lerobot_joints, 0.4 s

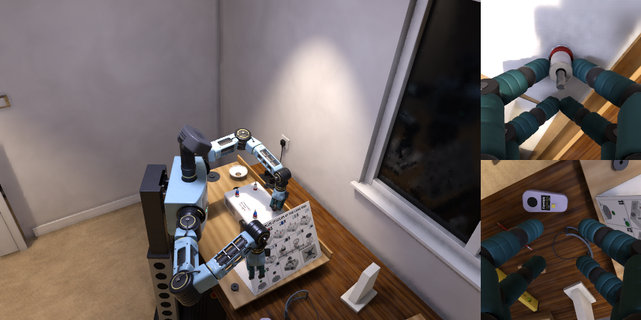R joints 93 91 -65 124 106 -112 -61, 333 -371 399, 0 0 -100, -12 99 0, 27, tips 19 -22 131, 19 22 131, -19 22 131, -19 -22 131. L joints 94 44 -105 97 -88 79 113, 485 190 204, -3 2 -100, 49 87 0, 14, tips 19 15 131, 19 -15 131, -19 -8 129, -19 6 128. Torso joints 756. Base. Camera 242 -1263 1607, 2 80 -60, 100 -1 3
{"right_j1.pos": 92.9, "right_j2.pos": 91.4, "right_j3.pos": -65.5, "right_j4.pos": 124.2, "right_j5.pos": 105.9, "right_j6.pos": -112.4, "right_j7.pos": -60.9, "right_grip.pos": 25, "right_thumb_x.pos": 18.6, "right_thumb_y.pos": -21.7, "right_thumb_z.pos": 130.8, "right_index_x.pos": 18.6, "right_index_y.pos": 21.9, "right_index_z.pos": 130.8, "right_middle_x.pos": -18.6, "right_middle_y.pos": 21.9, "right_middle_z.pos": 131.3, "right_ring_x.pos": -18.6, "right_ring_y.pos": -21.8, "right_ring_z.pos": 130.8, "left_j1.pos": 94.0, "left_j2.pos": 43.8, "left_j3.pos": -105.3, "left_j4.pos": 97.2, "left_j5.pos": -88.1, "left_j6.pos": 78.9, "left_j7.pos": 113.4, "left_grip.pos": 13, "left_thumb_x.pos": 18.6, "left_thumb_y.pos": 15.2, "left_thumb_z.pos": 130.8, "left_index_x.pos": 18.6, "left_index_y.pos": -15.4, "left_index_z.pos": 130.8, "left_middle_x.pos": -18.6, "left_middle_y.pos": -7.7, "left_middle_z.pos": 128.6, "left_ring_x.pos": -18.6, "left_ring_y.pos": 6.2, "left_ring_z.pos": 128.2, "t1.pos": 756.3, "forward.pos": 0.0, "left.pos": 0.0, "turn_left.pos": 0.0}

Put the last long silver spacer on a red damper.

{"right_j1.pos": 93.0, "right_j2.pos": 91.5, "right_j3.pos": -65.4, "right_j4.pos": 124.4, "right_j5.pos": 106.0, "right_j6.pos": -112.4, "right_j7.pos": -60.8, "right_grip.pos": 25, "right_thumb_x.pos": 18.6, "right_thumb_y.pos": -21.1, "right_thumb_z.pos": 130.7, "right_index_x.pos": 18.6, "right_index_y.pos": 22.1, "right_index_z.pos": 130.8, "right_middle_x.pos": -18.6, "right_middle_y.pos": 21.5, "right_middle_z.pos": 131.0, "right_ring_x.pos": -18.6, "right_ring_y.pos": -21.4, "right_ring_z.pos": 130.2, "left_j1.pos": 99.5, "left_j2.pos": 51.4, "left_j3.pos": -102.8, "left_j4.pos": 104.7, "left_j5.pos": -85.0, "left_j6.pos": 84.8, "left_j7.pos": 112.7, "left_grip.pos": 26, "left_thumb_x.pos": 18.6, "left_thumb_y.pos": 22.4, "left_thumb_z.pos": 130.7, "left_index_x.pos": 18.6, "left_index_y.pos": -22.5, "left_index_z.pos": 130.8, "left_middle_x.pos": -18.6, "left_middle_y.pos": -20.6, "left_middle_z.pos": 130.6, "left_ring_x.pos": -18.6, "left_ring_y.pos": 20.3, "left_ring_z.pos": 130.3, "t1.pos": 756.3, "forward.pos": -0.2, "left.pos": 0.1, "turn_left.pos": 0.0}
